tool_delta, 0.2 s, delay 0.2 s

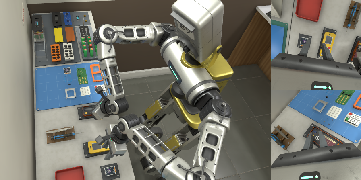R -92 968 627, -61 71 35, 50 0 87, 20. L -2 913 394, -33 94 -9, -27 0 96, 40. Base. Camera 1006, 10 78 61, 99 -12 0

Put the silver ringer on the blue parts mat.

R488501511500499500500 L500500500 B500500500
